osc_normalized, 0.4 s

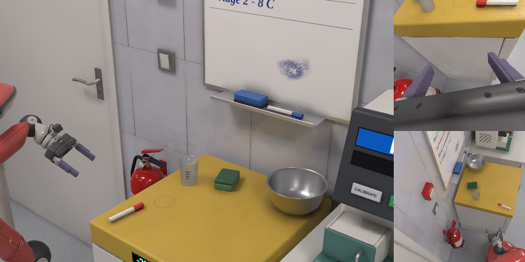R 256 78 947, 77 -33 -55, -42 -91 -4, 100. Camera 516 -1527 1809, 7 90 -43, 100 -9 -2

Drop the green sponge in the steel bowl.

[0.476, -0.199, 0.152, 0.537, -0.074, -0.380, -0.82]
